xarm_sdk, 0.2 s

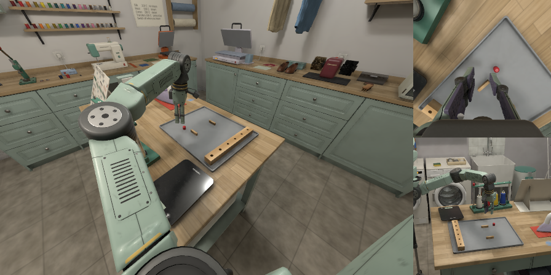R 826 -155 989, 3 10 -99, 91 -42 -1, 32. Base. Head -24 40. Camera 234 -34 1355, 70 -31 -64, -40 -91 0
arm.set_servo_cartesian([826.3, -154.8, 989.4, -179.2, -5.8, 65.0])
arm.set_gripper_position(225)
base.move(0.0, 0.0, 0.0)
head.move(-23.9, 39.9)

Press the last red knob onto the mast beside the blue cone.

arm.set_servo_cartesian([858.6, -173.5, 952.4, -179.7, -5.8, 65.0])
head.move(-23.7, 39.9)
